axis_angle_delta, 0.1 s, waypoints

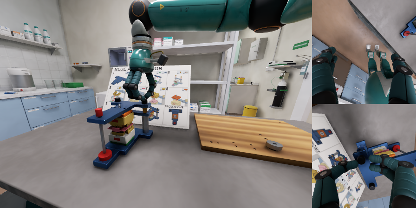R 515 -136 137, -1 2 -100, -57 82 2, 22, tips 0 -21 129, 12 18 130, -12 19 130. L 398 227 232, 0 0 -100, 0 -100 0, 126, tips 0 75 145, 12 -74 147, -12 -74 147. Base. Head -24 14. Camera 193 -38 208, 88 -39 -25, -41 -91 0

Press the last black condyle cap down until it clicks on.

right position: -0.7 0.9 0.1; rotation: -0.75 -0.66 0.01 1.1; gripper: 2.2; thumb: 0.0 0.0 0.0; index: 0.0 0.0 0.0; middle: 0.0 0.0 0.0
left position: 0.0 0.0 0.0; rotation: 0.40 -0.67 -0.62 0.1
base: 0.0 0.0 0.0
head: -0.5 -0.1
